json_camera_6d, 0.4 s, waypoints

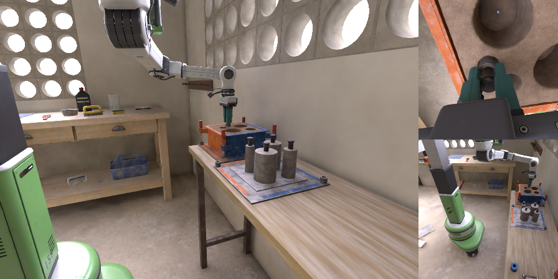R 95 -98 1068, 2 96 27, 35 25 -90, 20. Base. Camera 335, -3 -96 -27
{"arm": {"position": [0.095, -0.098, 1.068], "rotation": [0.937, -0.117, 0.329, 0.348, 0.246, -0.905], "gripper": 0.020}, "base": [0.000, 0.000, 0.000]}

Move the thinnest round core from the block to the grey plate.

{"arm": {"position": [0.094, -0.210, 1.025], "rotation": [0.937, -0.117, 0.329, 0.348, 0.246, -0.904], "gripper": 0.000}, "base": [0.000, 0.000, 0.000]}
